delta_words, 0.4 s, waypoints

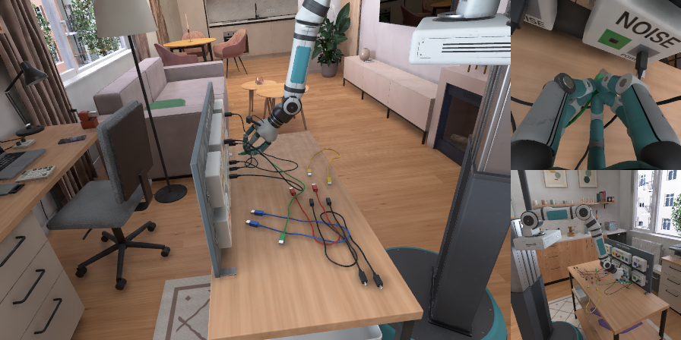R -74 528 1130, -70 71 8, 39 29 87, 9, tips 0 -12 145, 12 -4 145, 7 10 145, -7 12 146, -12 -5 146. Base. Camera 1410, -4 48 87, 100 9 0

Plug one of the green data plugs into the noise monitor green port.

R left 2 up 10 away 6 tipnear 2 ccw 14 tipleft 6 close 4t500501499i498500499m499499500r500497499l504503498 B500500500
